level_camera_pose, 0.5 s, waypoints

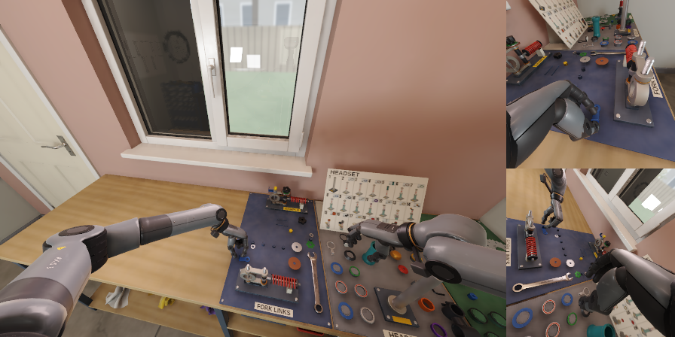R 331 499 275, 0 100 0, -53 -1 85, 39, tips 17 19 124, 26 74 125, 6 75 125, -15 74 121. L -59 696 366, 4 89 -45, -92 -14 -37, 4, tips 17 -32 123, 25 -61 124, 6 -44 75, -13 -40 67. Base. Camera 729, 0 58 81, 100 0 0
R583625319500600500447499585039t500500500i500500500m500500500r500500500 L485674342504589455408486463004t500500500i500500500m500500500r500500500 B500500500

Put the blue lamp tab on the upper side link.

Ri500501500m500499500 L485677342504589455408486463003t500498500i500501500
